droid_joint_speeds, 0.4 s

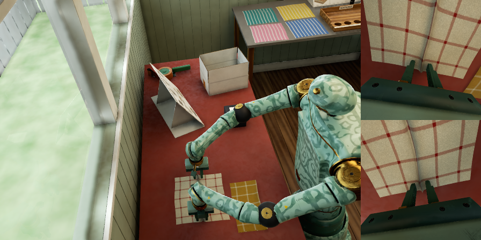R joints 79 8 -81 46 101 -96 -24, 614 -102 13, 1 1 -100, 100 2 1, 25. L joints 75 11 -69 49 94 -103 -22, 614 130 13, 0 0 -100, -100 -1 0, 31. Torso joints 297. Base. Camera 591 856 1353, 5 -72 -70, -99 3 -11

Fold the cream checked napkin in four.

[0.00, -0.01, 0.00, -0.02, 0.00, 0.00, -0.01, 0.78, 0.00, 0.00, 0.00, -0.01, 0.01, -0.01, 0.00, 0.79, 0.000, 0.000, 0.000, 0.000]
